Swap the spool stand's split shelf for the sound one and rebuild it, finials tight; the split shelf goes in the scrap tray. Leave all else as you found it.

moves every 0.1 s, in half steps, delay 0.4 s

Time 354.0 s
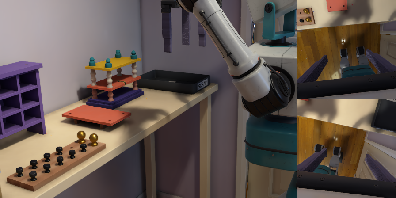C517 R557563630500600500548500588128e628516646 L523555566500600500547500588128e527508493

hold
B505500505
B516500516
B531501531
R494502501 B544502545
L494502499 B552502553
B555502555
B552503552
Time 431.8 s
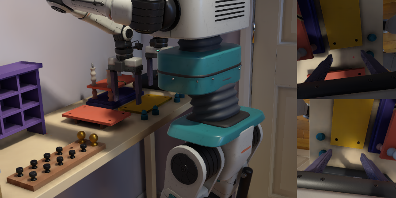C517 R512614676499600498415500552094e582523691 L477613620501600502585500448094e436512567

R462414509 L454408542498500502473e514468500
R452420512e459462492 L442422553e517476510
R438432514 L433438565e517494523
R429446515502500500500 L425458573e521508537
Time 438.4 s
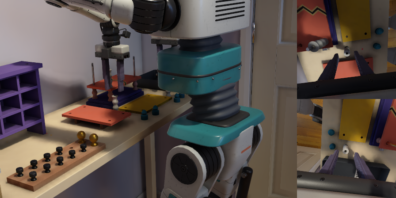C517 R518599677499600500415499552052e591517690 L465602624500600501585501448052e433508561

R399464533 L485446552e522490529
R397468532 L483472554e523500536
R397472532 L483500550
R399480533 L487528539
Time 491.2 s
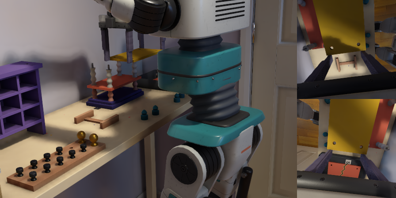C517 R502575680500600499415500552094e576520691 L469575627500600500585500448095e437495560

R435484530 L446484543e506510517
R438498528 L448498543e505518521
R449522521 L457522536e504522519
R460546515 L470544528
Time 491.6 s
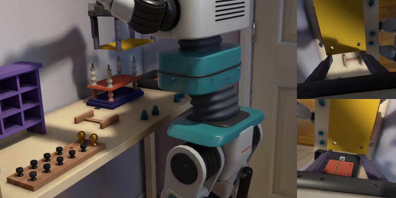C517 R492566687500600499415501552094e566516690 L459566633500600500585500448095e438493561

R473558506 L483556520
R484558500 L494558513
R493548495 L501548508
R495536493 L505536507
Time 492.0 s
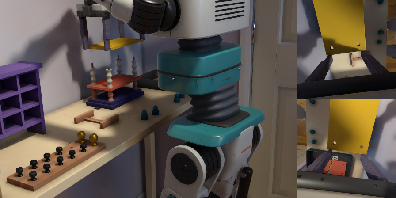C517 R480568694500600499415501552094e554515687 L447568640501600500585499448095e439497565

R495520493 L505520507
hold
hold
hold
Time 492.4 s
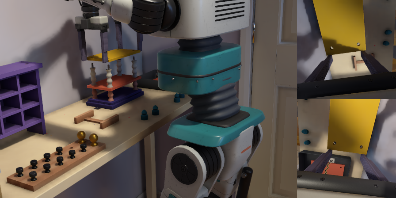C517 R478580695500600499415501552094e552520686 L445580641500600500585500448095e438503567

R495500493498500502500
L503500508
R495506493 L503506508
R495512493 L505510507
L505508507
hold
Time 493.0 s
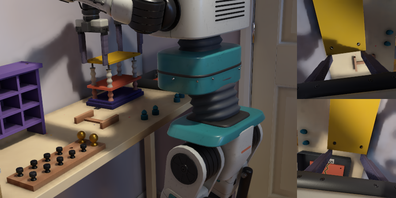C517 R478582695500600499415500552094e553522687 L445582641500600500585500448095e438505567

hold
hold
R495510491 L505508507
R495520491 L505518507e500506502
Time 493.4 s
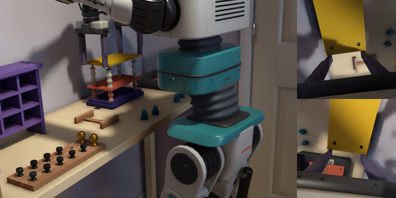C517 R478584695500600499415500553094e553523687 L445584642500600500585500448095e438506567

R495520493 L505518507e500504502
R495514493 L505514507e500504502
R495508491 L505508507
hold
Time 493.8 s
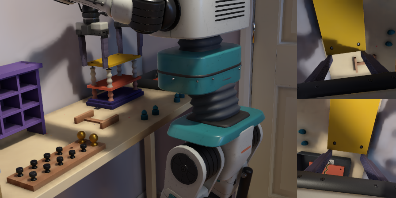C517 R478585695500600499415500553094e553523687 L445585642500600500585500448095e438506567

hold
R500500500 L500498498
R505496509 L495494491
R507470509 L495470491502500498500
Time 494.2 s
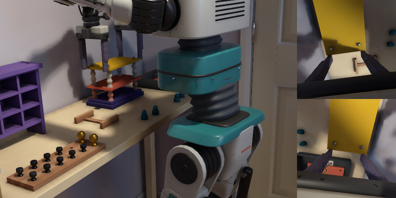C517 R478588695500600499415500553094e553525687 L445588642500600500585500448095e438507568

R504444503 L499446496
R509436493500504500500 L509436491500506500500
R521444483500510500460 L520444485498510500460e504468488
R541470467500512500460 L538470471498514500460e499470480
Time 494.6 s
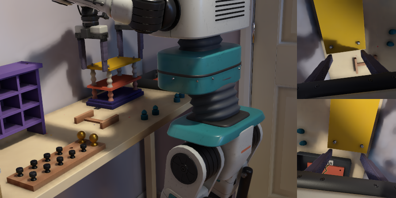C517 R479587696500600498415500552094e554525687 L445587640501600502585500448095e437507566

R559498450500512500460 L559498456500516500460e491480475
R571516437500516500500 L574516444500518500500e488488472
R580524430500518498473 L581524438498520500470e489492476
R585528427498516498500 L585528437498520500500e494496485
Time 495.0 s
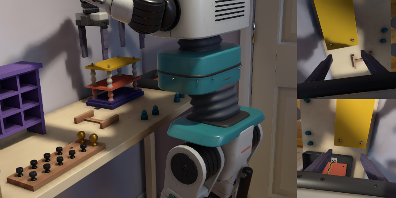C517 R482574693499600499417500556094e556520688 L448574638501600502582500443095e437501563

R585530427498516498500 L585528437498520500500e497496492
R582536429498518498500 L583534439498520500500
R578544430498518498500 L579544440498520500500
R573560435498516498500e551516495 L572560445498522498500e505514519
